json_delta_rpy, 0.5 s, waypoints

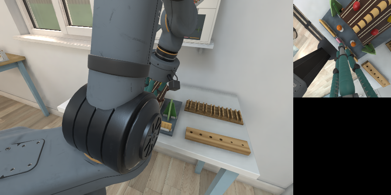R 436 -57 939, 1 29 -96, 100 -2 0, 25. Base. Camera 48 -207 1248, 77 29 -56, 36 -93 1

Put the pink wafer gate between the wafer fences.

{"arm": {"position": {"x": -4.5, "y": 0.4, "z": 12.0}, "rotation": {"roll": 0.1, "pitch": 0.3, "yaw": 0.0}, "grip": 0.50}, "base": {"forward": 0.0, "left": 0.7, "turn_left": 0.0}}
